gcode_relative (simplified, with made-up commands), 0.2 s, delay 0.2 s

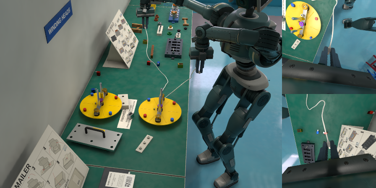R 445 -448 315, 1 1 -100, 98 -20 1, 10. L 384 130 312, 2 6 -100, -95 33 1, 10. Base. Camera 1132 1223 1135, -29 -74 -60, -93 37 0

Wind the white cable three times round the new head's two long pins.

T1 G91 G1 X-20.8 Y-39.9 Z2.7 A-0.3 B0.1 C3.3 S0.0
T2 G91 G1 X-4.0 Y46.6 Z4.2 A1.1 B-0.4 C1.0 S0.0
